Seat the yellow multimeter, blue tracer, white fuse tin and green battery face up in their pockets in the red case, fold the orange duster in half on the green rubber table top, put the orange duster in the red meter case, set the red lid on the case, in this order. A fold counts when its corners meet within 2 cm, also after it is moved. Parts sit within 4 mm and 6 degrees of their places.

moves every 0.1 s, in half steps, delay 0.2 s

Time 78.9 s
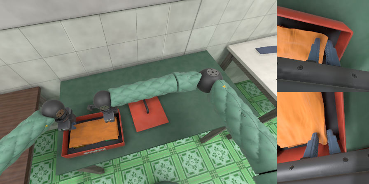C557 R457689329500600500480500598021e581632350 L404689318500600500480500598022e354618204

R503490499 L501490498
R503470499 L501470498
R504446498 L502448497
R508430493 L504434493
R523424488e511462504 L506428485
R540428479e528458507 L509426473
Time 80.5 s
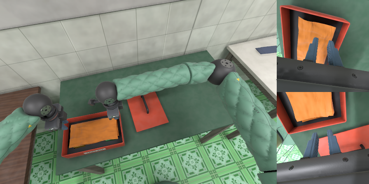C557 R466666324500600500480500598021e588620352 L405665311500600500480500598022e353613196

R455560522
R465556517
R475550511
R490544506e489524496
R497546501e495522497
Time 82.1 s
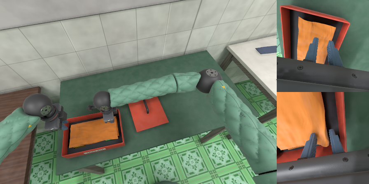C557 R456690329500600500480500598029e580633350 L405665311500600500480500598022e353613196

R503498499500500500496
hold
R503498499500500500496
hold
R501500498502500501496
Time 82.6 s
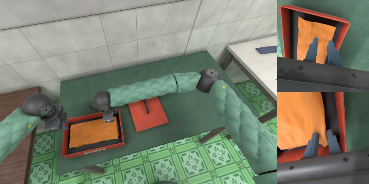C557 R456690329500600500480500598017e580632350 L405665311500600500480500598022e353613196

hold
R501500498500500500496
hold
R503498499500500500497
R503498499
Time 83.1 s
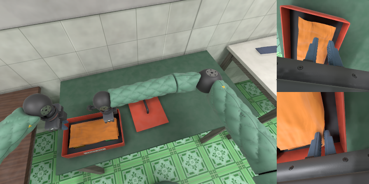C557 R456690329500600500480500598009e580633350 L405665311500600500480500598022e353613196

R503500499500500500497
hold
hold
R503500499500500500505
R502500501
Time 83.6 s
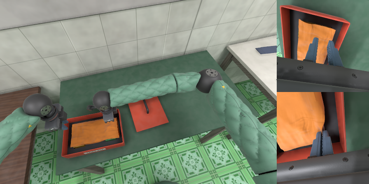C557 R456690329500600500480500598002e580632350 L405665311500600500480500598022e353613196

R501500503
R501500503
R501500503
R501500503
hold
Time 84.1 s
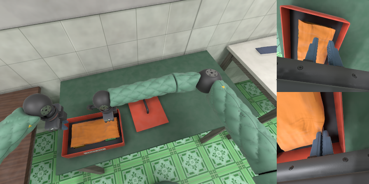C557 R456690329500600500480500598002e580633350 L405665311500600500480500598022e353613196

R502500501
hold
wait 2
L501518510494500499497e502492524
L498538524488500497500e504498549
L497556537480500495500e508504574
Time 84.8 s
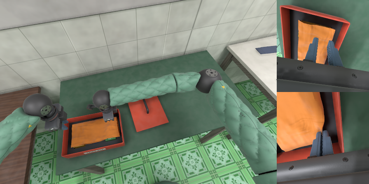C557 R456690330500600500480500598002e580633350 L405667311500600499480501598019e353613197

L496564539477500496500
L496562530483500497500
L499556518491500499500
L500550507
L503546502
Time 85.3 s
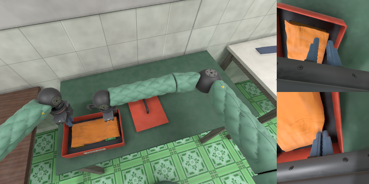C557 R456690330500600500480500598002e580633350 L404682319504599484480517597019e355615212

L503536499500500500500
L502526497
L503514490
L505504484
hold
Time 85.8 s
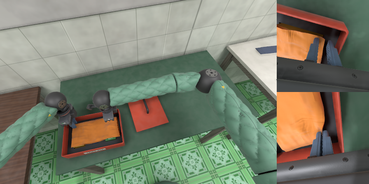C557 R456690330500600500480500598002e580633350 L404691319503598483480517597019e355618213

hold
hold
L502500497500500500496
hold
hold
L503500499500500500496
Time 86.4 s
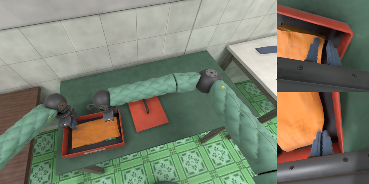C557 R456690330500600500480500598002e580633350 L404691318504598483480517597019e355618212

hold
L503500499500500500497
hold
L503502499502500501497
hold
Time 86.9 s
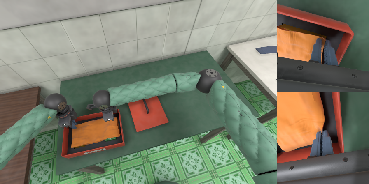C557 R456690330500600500480500598002e580633350 L404690318504598483480518596008e355618212

L501502498500500500497
hold
hold
L503502499500500500505
hold
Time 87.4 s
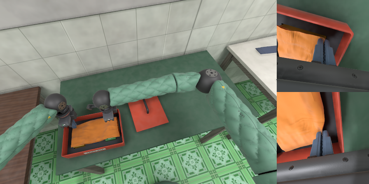C557 R456690330500600500480500598002e580633350 L404690318504598483480518596002e355618212

hold
hold
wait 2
R504476493 L503478495506500501500
R505452487 L504454489510500503500e497484477
R505430480 L505430484512500503500e493478464
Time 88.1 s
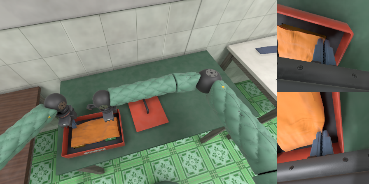C557 R456690330500600500480500598002e580633350 L404690318504598483480518596002e355618212

R506422478 L506418482512500503500
R506418478 L506418482512500503500
R506420478 L507418481512500503500
R506420478 L506418482512500503500
R508416479 L504414481510500503500
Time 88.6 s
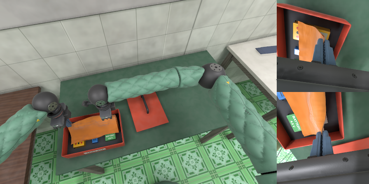C557 R457672325500600500480500598002e580624351 L405672314501600494480506598002e354614203

R506418482 L506416485506500501500
R505422491e497452498 L504422493
R499438513 L499438513e504478521
R495458536 L495458536
R493486552 L492484553
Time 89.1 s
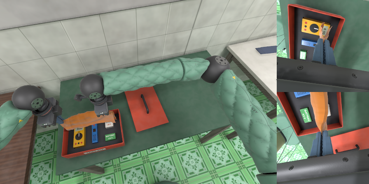C557 R458651322500600500480500598002e579613350 L406651311500600500480500598002e353611197

R492510553 L492512553
R494536538 L494536538
R498550520 L498550520
R502556501 L502556501
R505558487 L505556487
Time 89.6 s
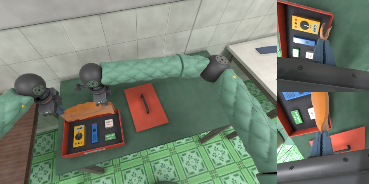C557 R455652333500600499480501598002e579612350 L404653322500600500480501598002e355608207

R508556470 L507554472
R510554459e500528500 L510552459e497512473
R511550453 L514548452e497510468
R512548451 L515548451e497510466
R513548450 L511548449e498514464
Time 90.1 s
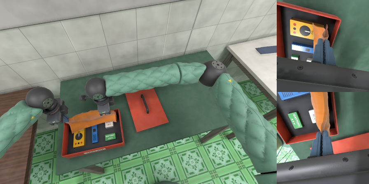C557 R457667327500600500480500598002e580620351 L405667317500600500480500598002e354612203

R513546450 L511546449e497512461
R513542454 L511542453e499518469
R511534458 L512534459
R511534458 L510532459
R511530458 L511530458
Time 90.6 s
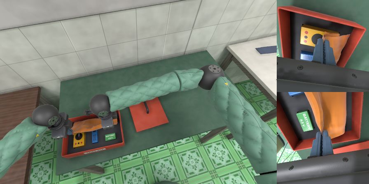C557 R459680314500600500480500598002e580627350 L408680304500600500480500598002e353616191

R511528458 L511530458
R511528458 L512528459
R510526462 L509526461
R509522468 L508522466
R506514478 L506512478
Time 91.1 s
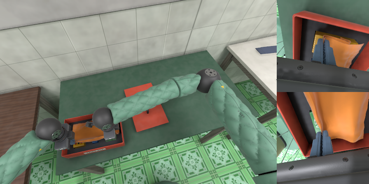C557 R461686305500600500480500598002e579632350 L410687294500600500480500598002e353618184

hold
L503500499
hold
R502498501 L502496501
R500482512 L500480512
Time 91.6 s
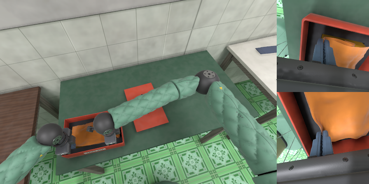C557 R462689301500600500480500598002e578634349 L410689291500600500480500598002e353619180

R498462524 L498462524
R496446535 L494448534
R494438538e502462504 L494440538
R493436540e501462503 L492436542
R492436542e501460503 L493436540
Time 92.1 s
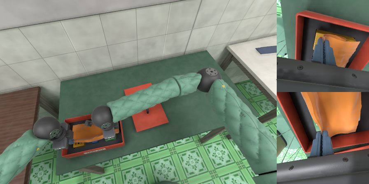C557 R461679308500600500480500598002e579628350 L409679297500600500480500598002e353617185

R493440540502502501500 L492438542e503478543
R493444540 L495442541e501478542
R495448541 L495448541e503480543
R495456541 L493460540e504486544
R493462540 L492462542e504486541
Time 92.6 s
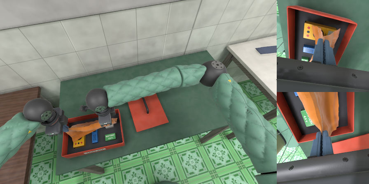C557 R459664319500600500481500598002e580618351 L407665308500600500480500598002e353612194

R492468542 L494464543e504490544
R493478540 L493478540e505490542
R495490541 L494490538e505498540
R495494536 L493494535e506494538
R495496532 L495498532e504496533
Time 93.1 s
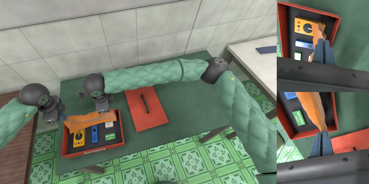C557 R456658329500600500481500598002e580615351 L404658319500600500480500598002e354610204

R499500518 L499498518
L500500507
hold
hold
hold
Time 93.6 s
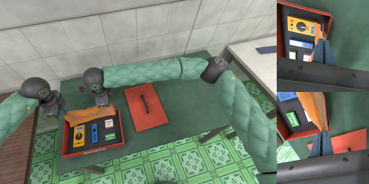C557 R456657334500600500481500598002e580614351 L403658323500600500480500598002e355609208

hold
R501500498
hold
hold
R506498501 L498498499
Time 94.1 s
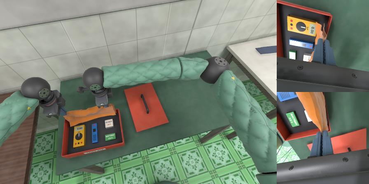C557 R455658334500600500481500598002e580614351 L403658324500600500480500598002e355609208

R508498502 L496498500
R508500502
R504500500
hold
hold
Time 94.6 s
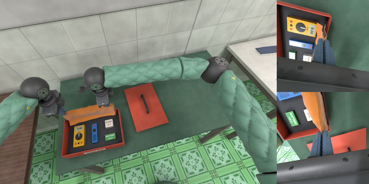C557 R456658335500600500481500598002e580615351 L403658324500600500480500598002e355609208

hold
hold
hold
hold
hold
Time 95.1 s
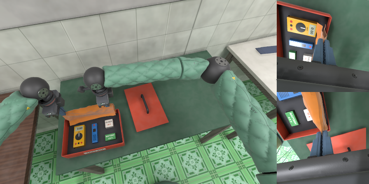C557 R456658335500600500481500598002e580615351 L403658324500600500480500598002e355609208

hold
hold
hold
hold
hold
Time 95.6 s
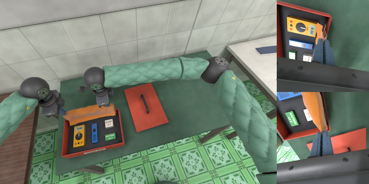C557 R456658335500600500481500598002e580615351 L403658324500600500480500598002e355609208

R503502499 L503500499
R504518498 L501512498
R504536493 L501524494
R507538481 L505526480
R510528467 L508518466
R513516457 L509508457
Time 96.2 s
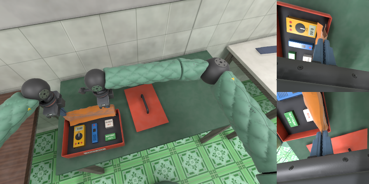C557 R456662334500600500481500598002e581618351 L403661323500600500480500598002e354611206

R513510454 L511506453
R513512454 L511510453
R511516453 L511516453
R511526453 L511526453
R511534453 L511534453
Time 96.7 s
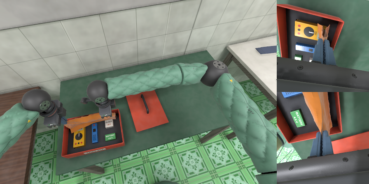C557 R459667323500600501481499598002e581621351 L405664312500600500480500598002e353613196

R512538456 L512538456
R512538456498498499500 L512540456
R511536458 L511540458
R511536460e498518499 L510542459
R509534464 L509540464
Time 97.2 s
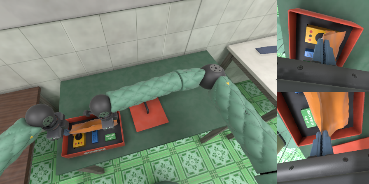C557 R461676312500600500480500598002e580627350 L407674301500600500480500598002e353616186

R509530468 L506536469
R508532470 L507536472
R507532472 L507536472
R506530473 L508534474
R507526476 L509528477
